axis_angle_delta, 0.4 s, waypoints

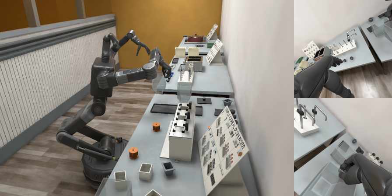R 547 41 229, -13 2 -99, 98 -18 -13, 0, tips 16 42 124, 23 54 125, 6 52 125, -10 43 56, -22 42 51. L 390 431 343, 0 0 -100, -100 0 0, 96, tips 15 12 123, 21 -106 124, 4 -106 125, -13 -107 122, -28 -104 102. Base. Camera 240 -1766 831, 7 91 -40, 99 -10 -4

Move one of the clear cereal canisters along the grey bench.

right position: 2.2 5.8 -3.9; rotation: 0.01 0.08 -1.00 9.2; thumb: 0.6 4.6 -3.2; index: -0.5 -2.5 -1.4; middle: -0.2 -2.2 -1.4; ring: 0.0 0.0 0.0; little: 0.0 0.0 0.0
left position: 0.0 0.0 0.1; rotation: -0.46 -0.88 -0.03 0.1
base: 0.0 0.0 0.0
